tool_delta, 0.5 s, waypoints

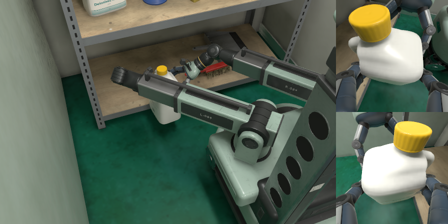R 11 1106 1032, -75 62 -20, -25 2 97, 106, tips 0 -62 146, 12 61 147, -12 60 147. L -58 1104 1003, 57 73 36, 55 -1 -84, 105, tips 0 63 147, 12 -61 150, -12 -58 148. Camera 1424, -1 78 62, 100 1 0

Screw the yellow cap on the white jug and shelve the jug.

R471654463500501499485t500534499i500472501m500473501 L566366563502500500485t500466501i500516503m500523500
